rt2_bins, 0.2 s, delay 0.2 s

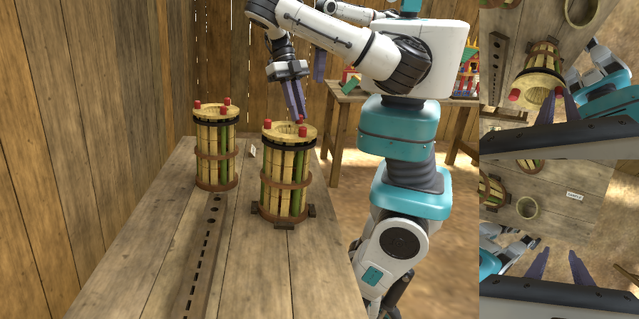R 372 -312 349, 0 0 -100, 51 -86 1, 50. L 310 77 305, -42 24 -87, -49 -87 0, 21. Base. Camera -1 1044 608, 43 -81 -41, -88 -47 2

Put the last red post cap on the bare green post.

0 128 128 128 128 128 128 156 128 128 128 128 128 128 194 128 128 128
